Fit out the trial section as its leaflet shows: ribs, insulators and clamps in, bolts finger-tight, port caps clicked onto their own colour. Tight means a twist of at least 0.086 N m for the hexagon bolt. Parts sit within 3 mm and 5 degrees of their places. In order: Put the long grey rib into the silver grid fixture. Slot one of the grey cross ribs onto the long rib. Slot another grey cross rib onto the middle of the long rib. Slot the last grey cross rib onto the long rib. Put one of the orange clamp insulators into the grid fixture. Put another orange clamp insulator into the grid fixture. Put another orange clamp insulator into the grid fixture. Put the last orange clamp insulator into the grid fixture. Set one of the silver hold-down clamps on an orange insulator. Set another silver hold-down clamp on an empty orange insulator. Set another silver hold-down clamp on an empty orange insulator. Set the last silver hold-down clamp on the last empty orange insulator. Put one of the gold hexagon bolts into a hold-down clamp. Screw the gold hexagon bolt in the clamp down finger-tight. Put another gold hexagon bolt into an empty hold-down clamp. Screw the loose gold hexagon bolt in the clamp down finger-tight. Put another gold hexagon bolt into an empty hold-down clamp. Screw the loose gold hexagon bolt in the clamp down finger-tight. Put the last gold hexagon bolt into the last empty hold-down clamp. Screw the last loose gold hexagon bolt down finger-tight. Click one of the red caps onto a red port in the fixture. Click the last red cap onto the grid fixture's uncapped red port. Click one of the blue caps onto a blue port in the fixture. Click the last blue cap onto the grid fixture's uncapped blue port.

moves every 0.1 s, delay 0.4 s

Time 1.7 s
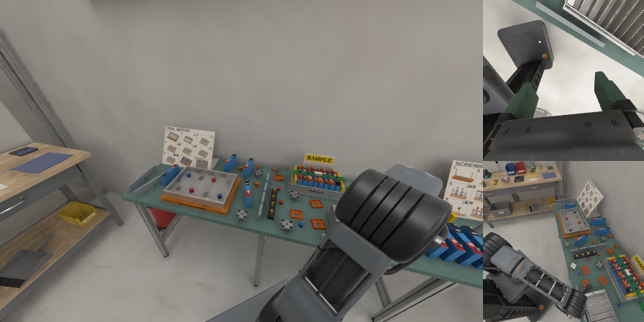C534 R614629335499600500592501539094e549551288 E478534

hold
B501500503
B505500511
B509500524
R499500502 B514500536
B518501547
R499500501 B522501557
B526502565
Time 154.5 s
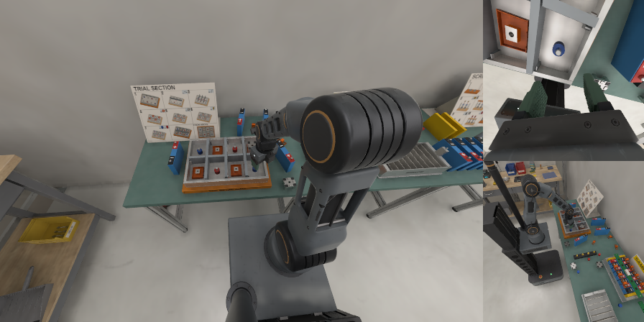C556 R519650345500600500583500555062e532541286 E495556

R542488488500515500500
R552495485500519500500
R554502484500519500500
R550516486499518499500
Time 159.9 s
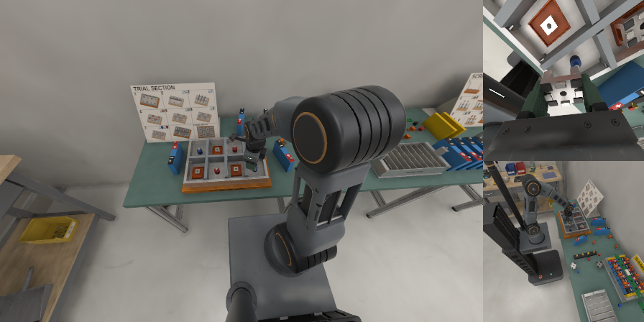C556 R507650346500600500530500595054e529542288 E495556

R496519501
R499511501500499500500
hold
hold
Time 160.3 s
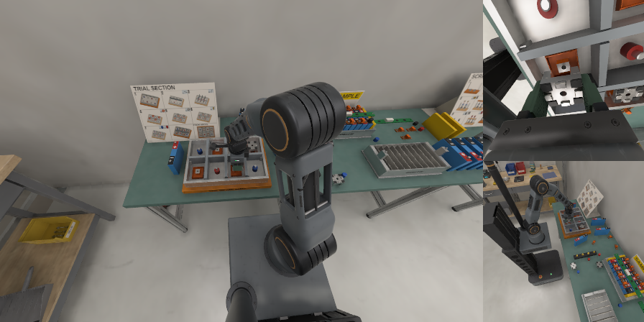C556 R492660349500600500494500600054e520548298 E495556

hold
R500501500
R500502500501500500500
R500504500
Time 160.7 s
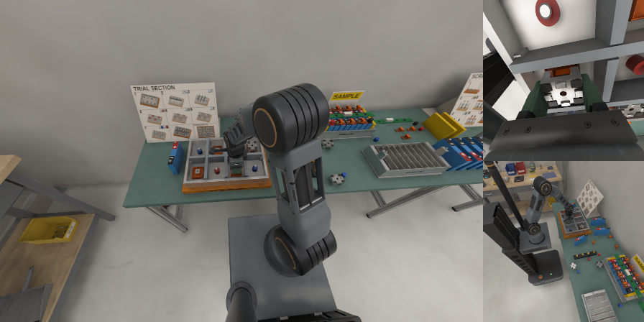C556 R491665350500600499492501600054e517550302 E495556

R500505500
R500506500
R500506500
R500505500
R500505500
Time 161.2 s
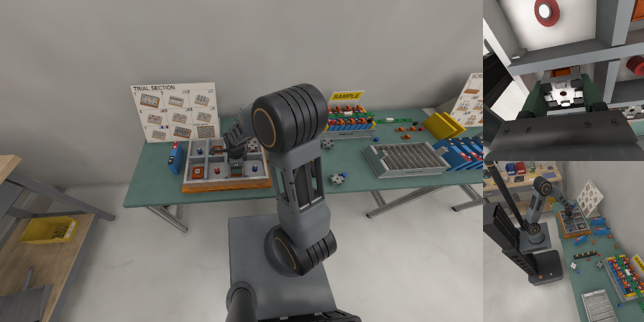C556 R491666350500600500492500600054e517550302 E495556

R500505500
R500505500
hold
R500500500
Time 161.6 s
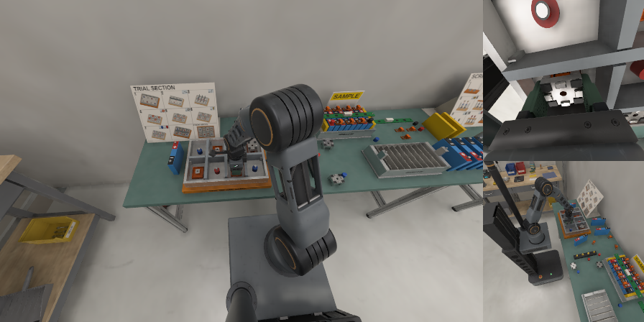C556 R491669350500600500492500600054e516552304 E495556

hold
hold
hold
hold
hold
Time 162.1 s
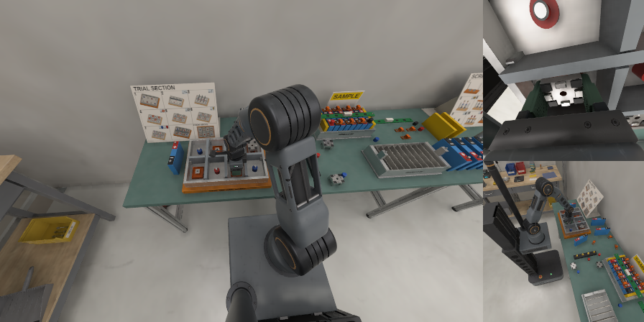C556 R491670350500600500492500600054e516552304 E495556

R500500500500500500510
R500500500500500500508
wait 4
R500496500500500500508
R500486500
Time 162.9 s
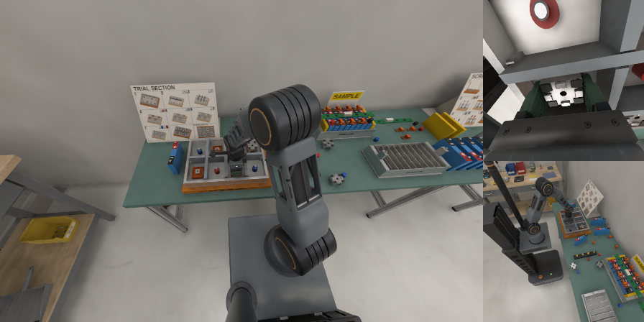C556 R491670350500600500492500600062e516552304 E495556

R504474499500501500500
R514463498500505500500
R527463497500510500500
R542474496500515500500
R553487495499519500500
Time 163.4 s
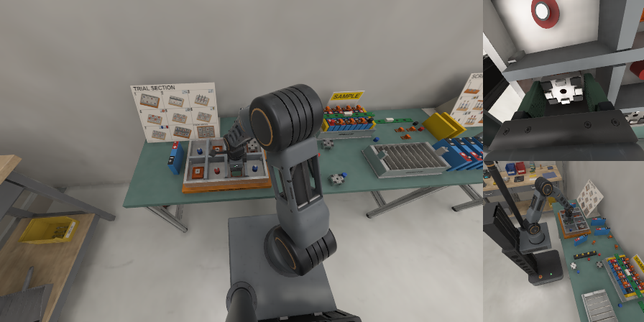C556 R491667350500600500492500600068e517551303 E495556

R557496494499520500500
R558499493500520499500
R558500494500521499500
R559500494500521499500
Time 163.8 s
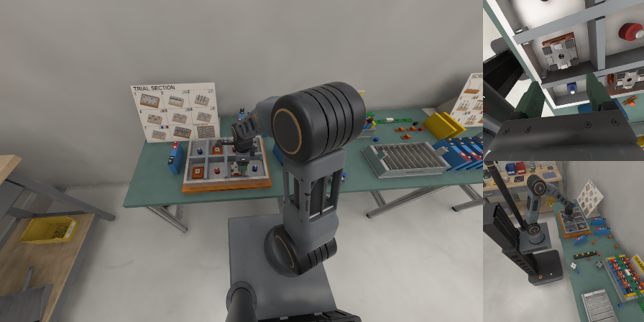C556 R501654349499600501505499600070e525544293 E495556

R559501494500521499500
R559501493500521499500
R559501494500521499500
R559500494499521499500
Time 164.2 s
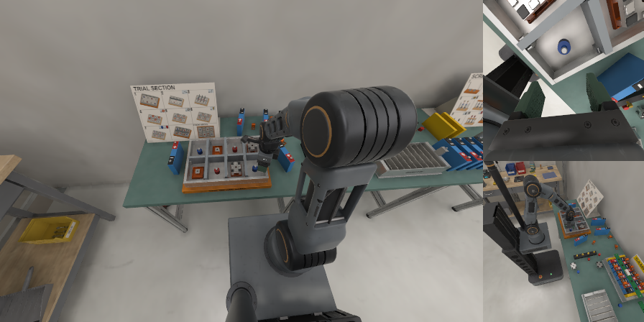C556 R525652346499600500534500594070e534542288 E495556

R558500494499521499500
R559501494500521499500
R559501494500520499500
R559500494500521499500
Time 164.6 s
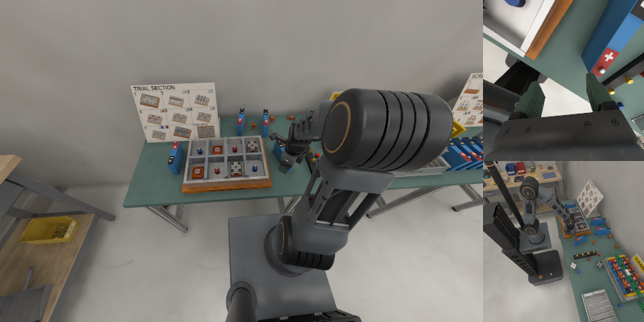C556 R549652344499600501560500580070e541541286 E495556

R558500494500521499500
R558502494500521499500
R559504494499520500500
R555511494499519500500
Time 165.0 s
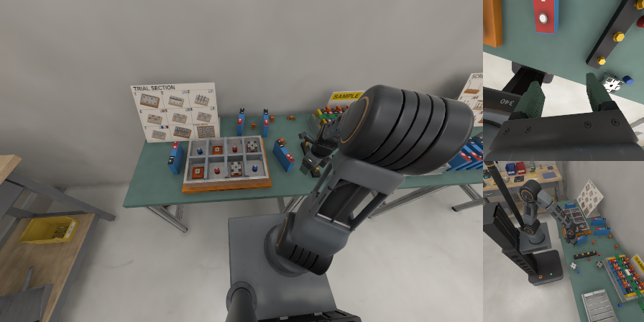C556 R574652342499600500581500558070e548542287 E495556

R546524495500516499500
R533532497500512499500
R517532499
R506524500500502499500
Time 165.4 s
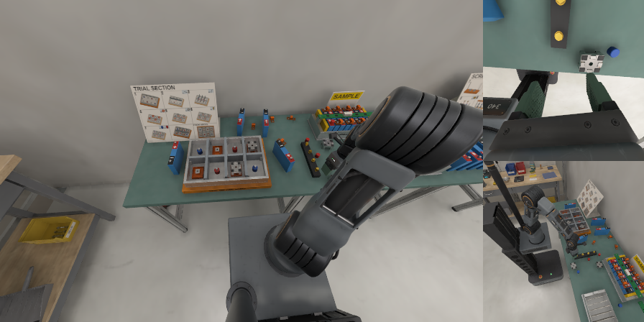C556 R598653340499600500595501532070e559546291 E495556

R501512500
R500504500
hold
hold
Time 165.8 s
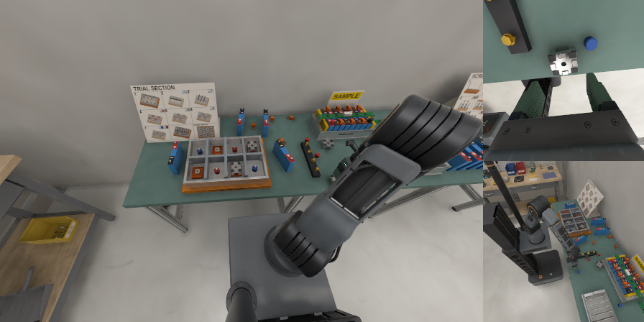C556 R612664338499600500599501515070e570553296 E495556

R500508501
R500517502500501500500
R500524501
R500525501
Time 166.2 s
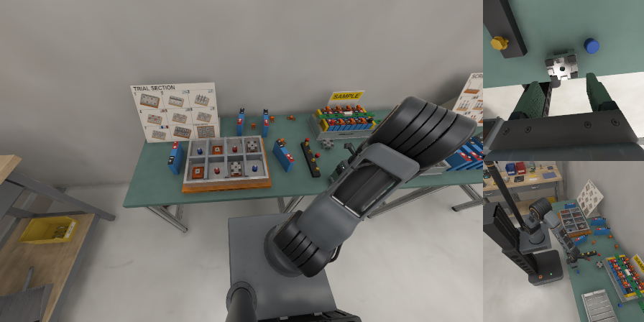C556 R612667338500600500599500514070e571554298 E495556

R500521500
R500515500
R500508500
hold
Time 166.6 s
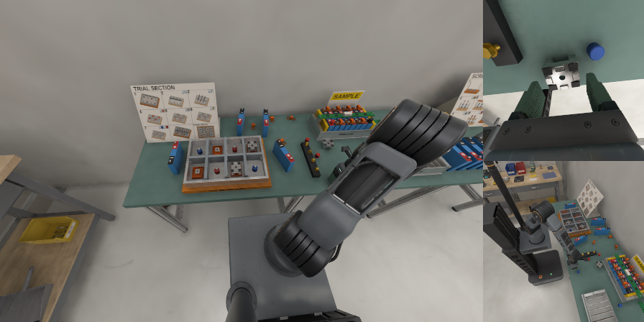C556 R612674339500600500599500513070e574557300 E495556

hold
R499500500500500500460
R499500499500500500460
R500500500500500500460
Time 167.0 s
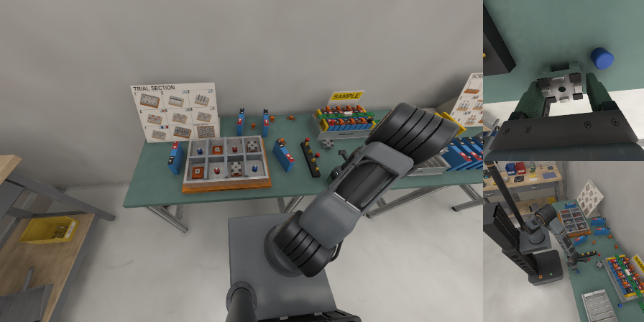C556 R612680339500600500599500513070e577561303 E495556

hold
R500500500500500500460
R500500500500500500460
R500500500500500500490
R500500500500500500490
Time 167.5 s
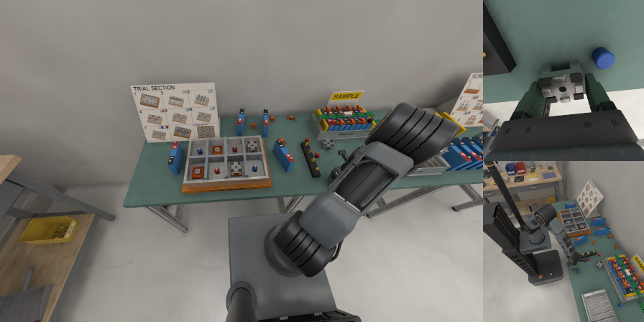C556 R612680339500600500599500513062e577561303 E495556

R500500500500500500490
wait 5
R500489500
R500477500
R499462500
R497453500500499500500
R487450504500496500500
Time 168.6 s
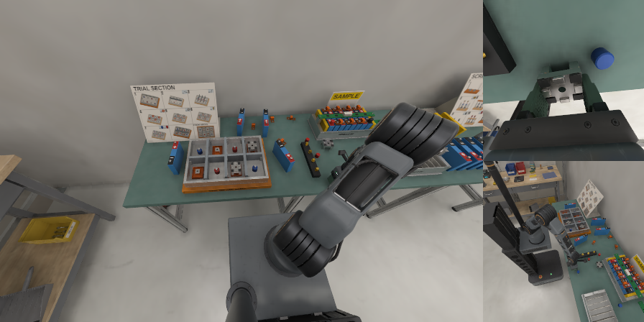C556 R612680339500600500599500513054e577561303 E495556

R475455507500492500500
R462466511500488500500
R453476514500486501500
R448486516499485501500
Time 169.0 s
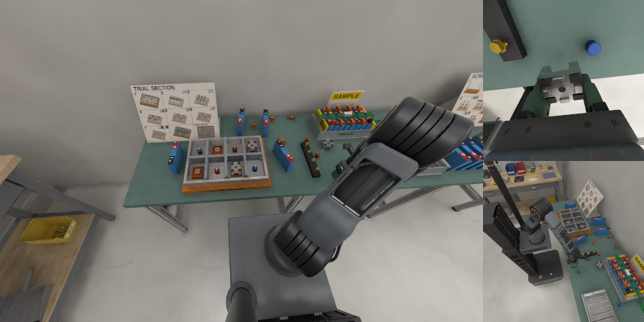C556 R612666339500600500599500514054e571554297 E495556

R446493516499484501500
R445497516500483500500
R445499517501483500500
R445500516500483501500
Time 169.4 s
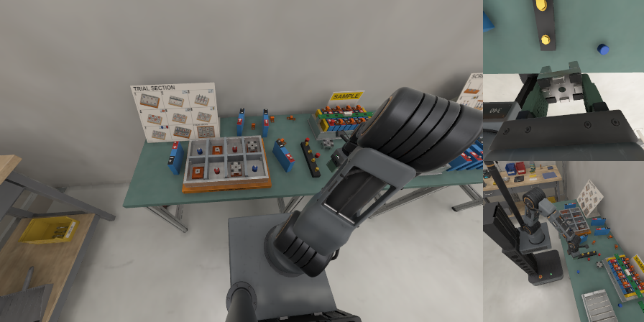C556 R597651343501600500596499529054e558546291 E495556

R446501516500483501500
R446501516500484501500
R445501517500484501500
R444500517500483501500
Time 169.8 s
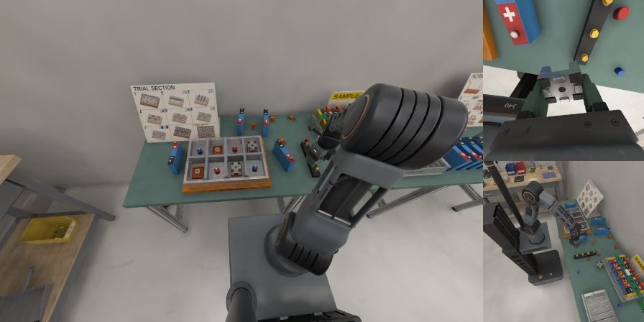C556 R575648349501600500586499550054e548543290 E495556

R445500516500483501500
R445500516501484501500
R445501517501484500500
R444501517500483500500
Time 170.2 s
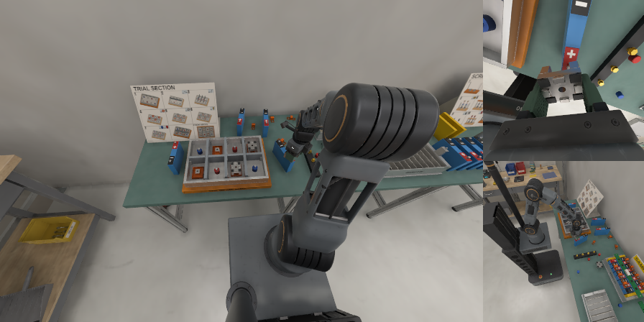C556 R552649355501600500572500569054e542543292 E495556

R445500517500483501500
R445500517500483501500
R445501517500483501500
R444501516500483500500
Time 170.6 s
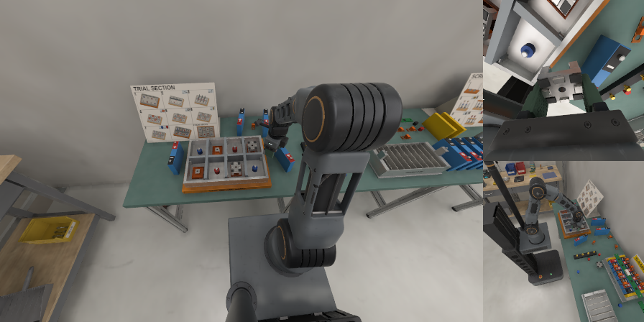C556 R529649362501600500554499584054e535545296 E495556

R445502516500484501500
R445504516500484501500
R446509517500484501500
R448516516501484500500
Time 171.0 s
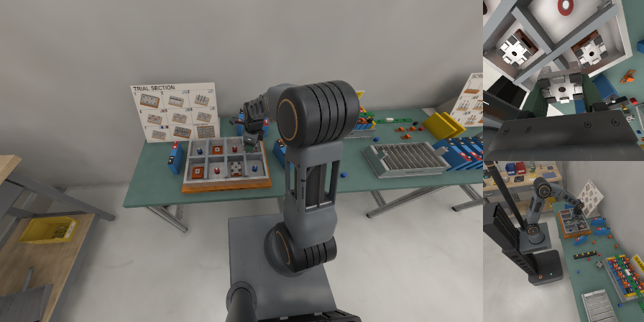C556 R506649368500600500532500595054e526549303 E495556

R453523514501486500500
R466527510500490501500
R479528506500494501500
R490524503501497501500
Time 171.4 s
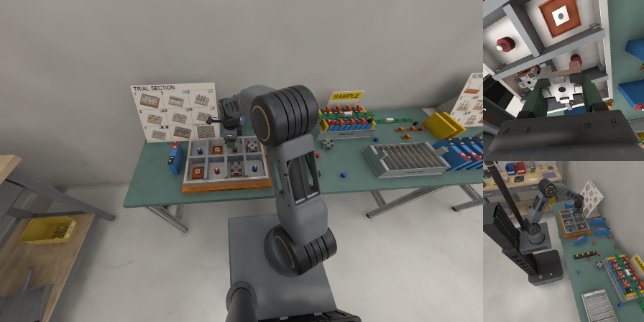C556 R483650374500600499509501600054e515556310 E495556

R495519502
R499511501500499500500
hold
hold
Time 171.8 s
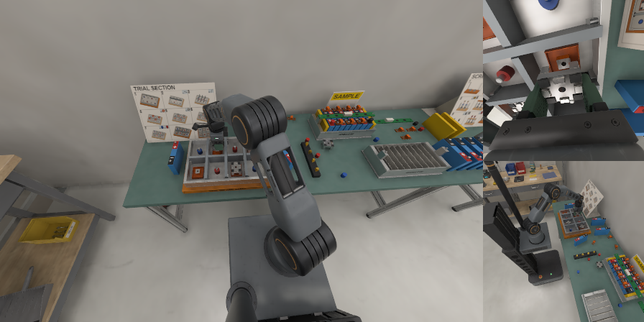C556 R469660378500600499494501600054e506566317 E495556

hold
hold
R501502501
R501504501
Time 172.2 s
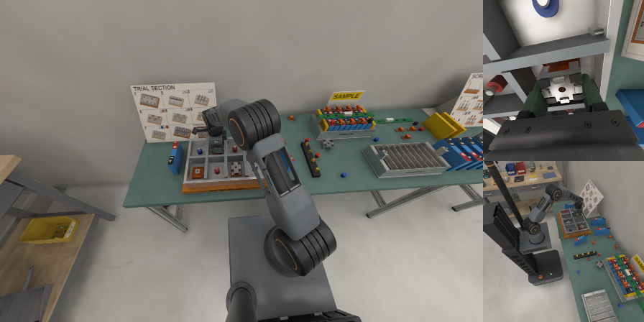C556 R467665379500600500492500600054e505569318 E495556

R500505501
R500505500
R500505499
R500506500
R500506500
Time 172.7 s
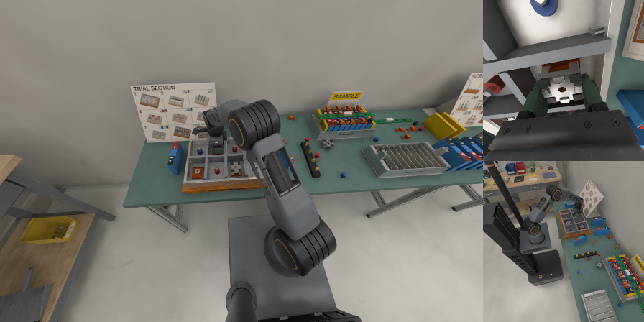C556 R468667379500600500492500600054e505570319 E495556

R500506500
R500504500
hold
hold
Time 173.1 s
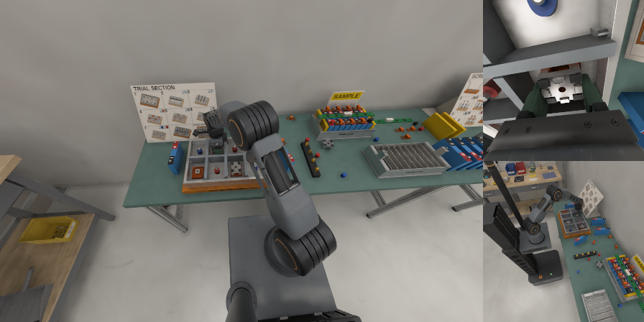C556 R467669379500600500492500600054e504571320 E495556

R500500500
hold
hold
hold
R500500500500500500510
R500500500500500500508
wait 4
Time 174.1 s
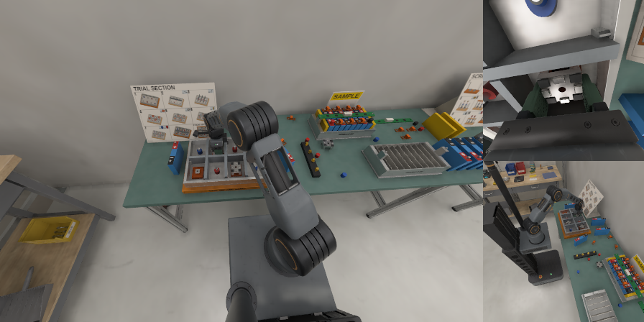C556 R467670379500600500492500600054e504572320 E495556

R500498500500500500508
R500490500
R502479500500501500500
R509467501500503500500
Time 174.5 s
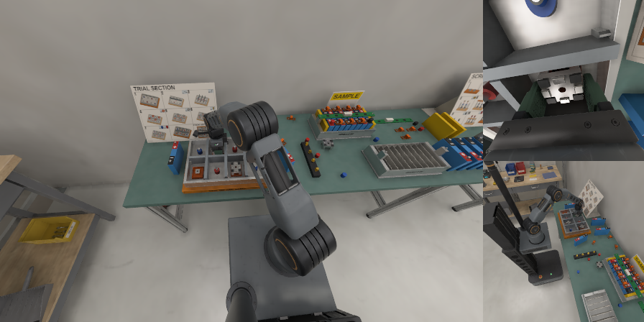C556 R467670379500600500492500600062e504572320 E495556

R519461502500506500500
R534468503500511500500
R547481504500516500500
R554492505499518500500
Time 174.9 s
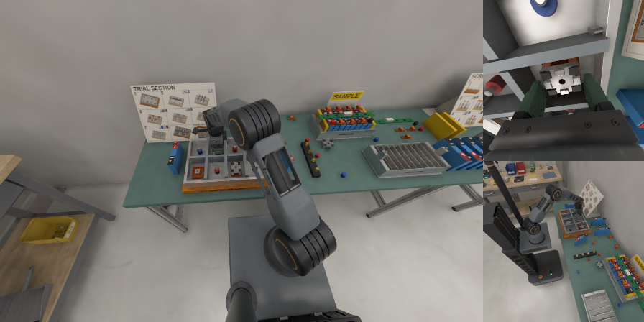C556 R468664379500600500493500600068e505569319 E495556

R555497506499519500500
R556500506500519499500
R556500506500519499500
R556500506500518500500
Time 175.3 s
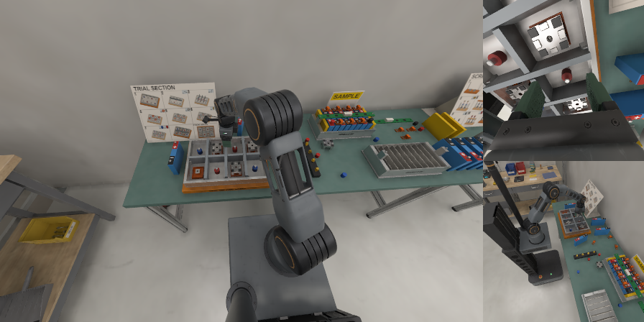C556 R483653381500600500511500599070e513561314 E495556

R556500506500519500500
R556500506500519500500
R555500506500519499500
R555500506500518499500
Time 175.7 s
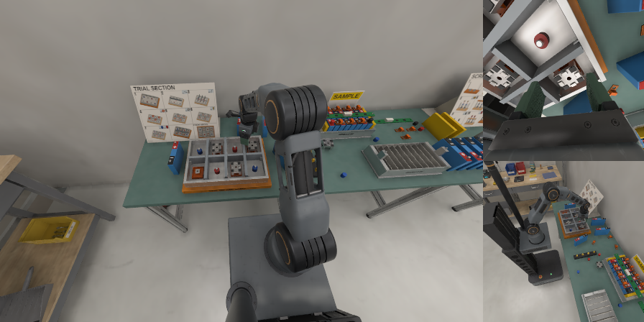C556 R507652384500600500538500593070e524557314 E495556

R556501506500518499500
R556500506500519500500
R555500505500519500500
R556500505500519500500
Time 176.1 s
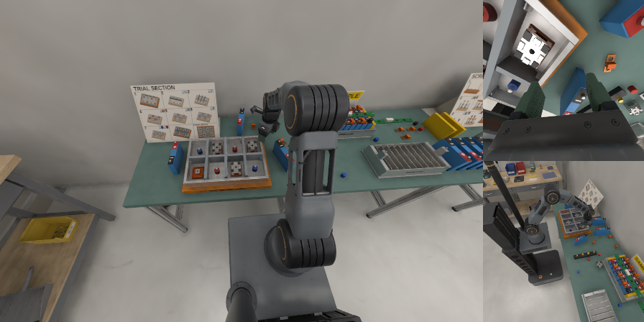C556 R530652387500600500561500579070e534556315 E495556

R556500506500518499500
R556500506500518499500
R555500505500519500500
R555500506500519500500
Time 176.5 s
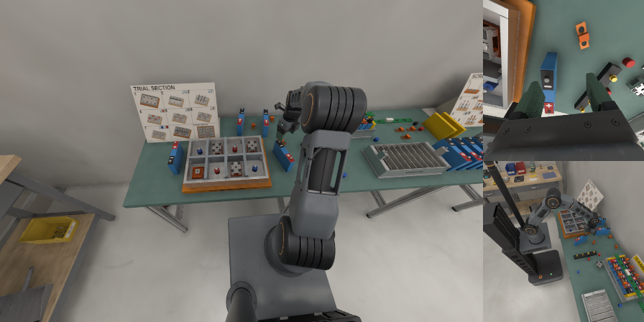C556 R554652389499600500581501559070e543558317 E495556

R556500506500519499500
R556500506500518499500
R556501506500518500500
R555504506500518500500
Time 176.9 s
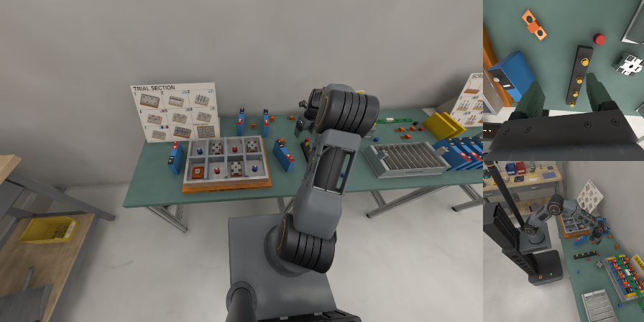C556 R577652392499600500594501535070e554563319 E495556

R552510505500518499500
R543521504501515499500
R532531503501511500500
R517531502500506500500
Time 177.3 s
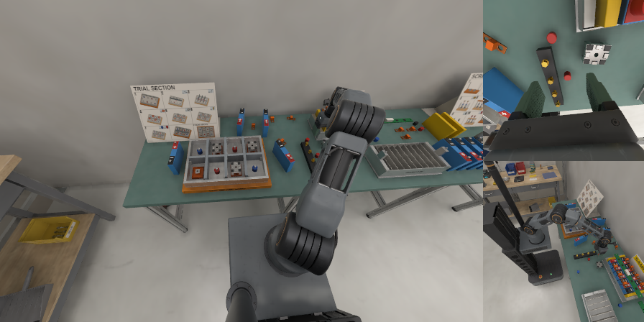C556 R601653395499600499600501509070e565572323 E495556

R505525502
R500513501
hold
hold
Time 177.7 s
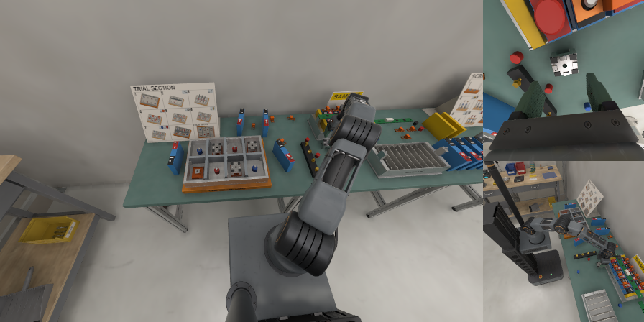C556 R617662396499600500599501489070e575586326 E495556

R499500500
R499502500
R498509501
R497517501500499500500
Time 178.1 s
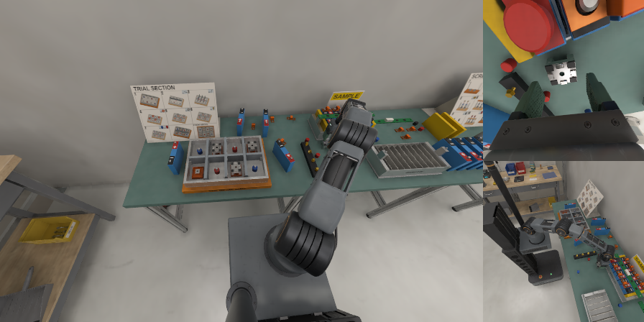C556 R618667397500600500599500488070e576591328 E495556

R498524501
R499525500501500499500
R500521500
R500514500
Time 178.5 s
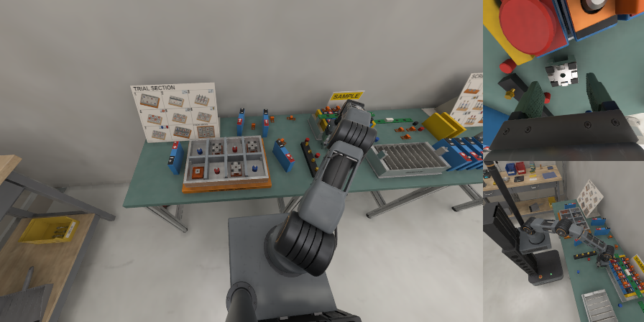C556 R617670397500600500599500489070e576592328 E495556

R500508500
hold
hold
R500499500500500500460
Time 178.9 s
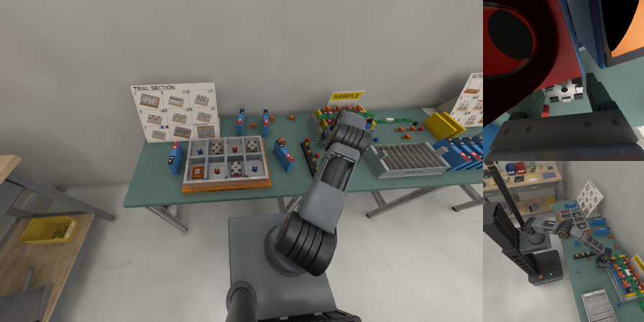C556 R617679397501600500599500489070e577596329 E495556

R500500500500500500460
R500500500500500500460
R500500500500500500460
R500500500500500500460
R500500500500500500490
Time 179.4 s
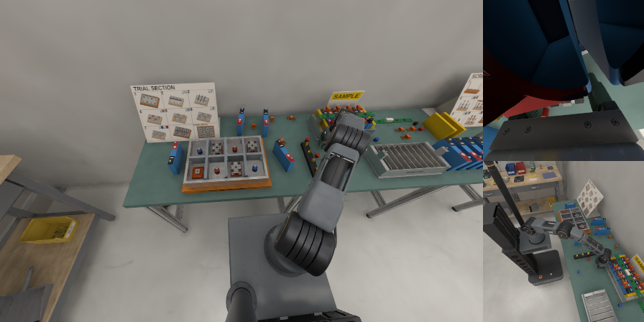C556 R617680397501600500599500489069e577597329 E495556

R500500500500500500490
R500500500500500500490
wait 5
R500489500
R500477500
R500461500
R499452499
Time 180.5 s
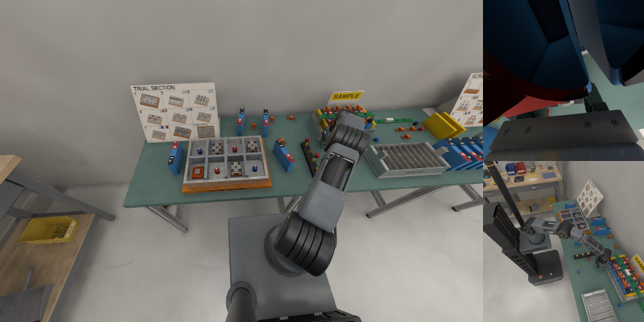C556 R617680397501600500599499489054e577597329 E495556

R494447498500501500500
R485450496500503500500
R470463492500507500500
R456477488500510500500
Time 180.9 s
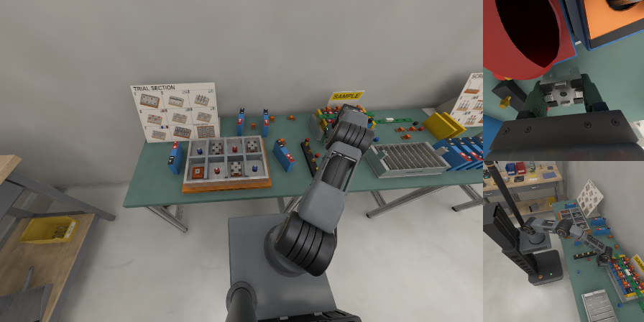C556 R617671397501600501599499489054e576592328 E495556

R448489485499512501500
R446495484499512501500
R445499484500512501500
R444500484500512500500
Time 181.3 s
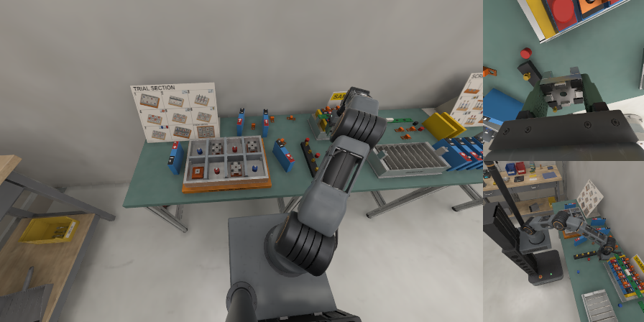C556 R610652395501600501599499484054e571577323 E495556

R445500485500513500500
R446500485500513500500
R446500485500512501500
R445500484500512501500
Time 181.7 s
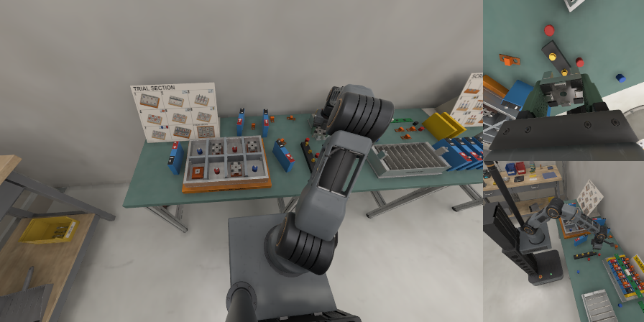C556 R588649388501600501594499467054e559562317 E495556

R445500485500512501500
R446500485500512500500
R446500485500513500500
R446500485499513501500
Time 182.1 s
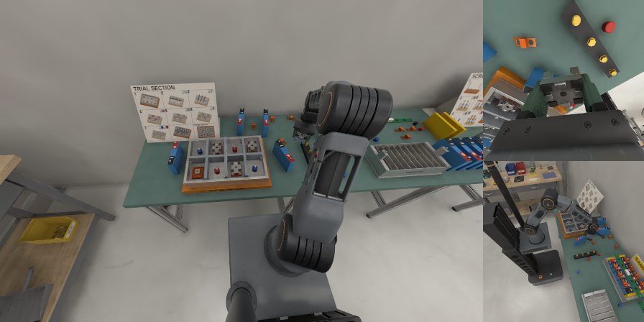C556 R566649382502600501587499450054e548554311 E495556

R445499485499512501500
R445500485500512501500
R445500485500512500500
R446500485500512501500
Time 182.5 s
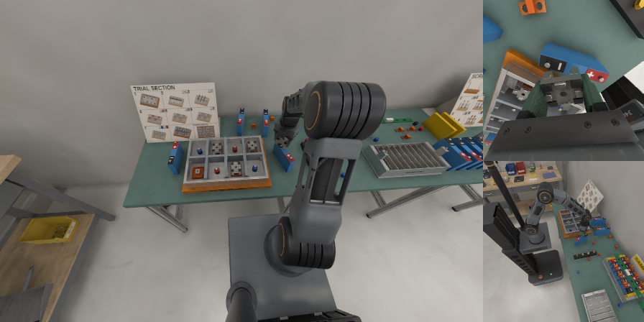C556 R543649375502600501576499435054e539549305 E495556

R445499485500513501500
R445499485500513501500
R445500485500512500500
R445500485500512500500
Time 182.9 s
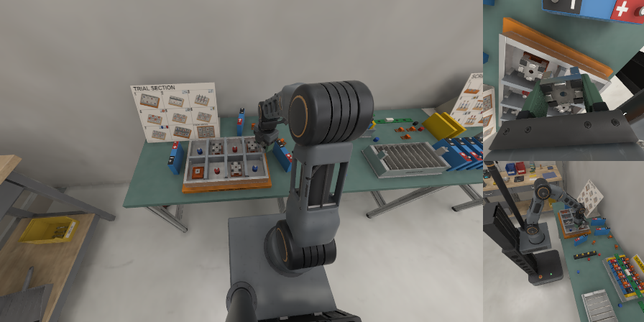C556 R520649368502600500563499423054e531547301 E495556

R445500485499512501500
R445500485499513501500
R445500485500513501500
R444500485500512501500
